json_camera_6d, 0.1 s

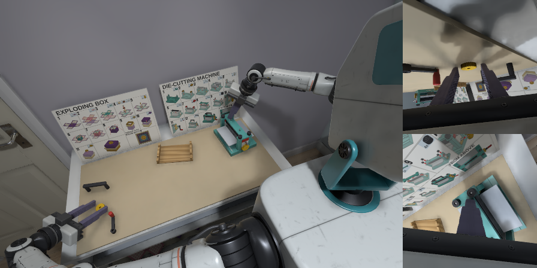R 141 -88 987, -27 56 78, 90 44 0, 0. L -405 287 803, 36 -17 92, -92 -26 31, 51. Base. Camera 784, -6 -69 -73
{"right": {"position": [0.141, -0.088, 0.987], "rotation": [0.346, -0.698, 0.626, 0.897, 0.442, -0.003], "gripper": 0.000}, "left": {"position": [-0.405, 0.287, 0.803], "rotation": [-0.182, 0.952, 0.246, -0.915, -0.256, 0.311], "gripper": 0.051}, "base": [0.000, 0.000, 0.000]}

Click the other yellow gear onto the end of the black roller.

{"right": {"position": [0.141, -0.083, 0.991], "rotation": [0.345, -0.697, 0.628, 0.899, 0.438, -0.007], "gripper": 0.000}, "left": {"position": [-0.405, 0.287, 0.803], "rotation": [-0.183, 0.952, 0.245, -0.915, -0.256, 0.311], "gripper": 0.011}, "base": [0.000, 0.000, 0.000]}
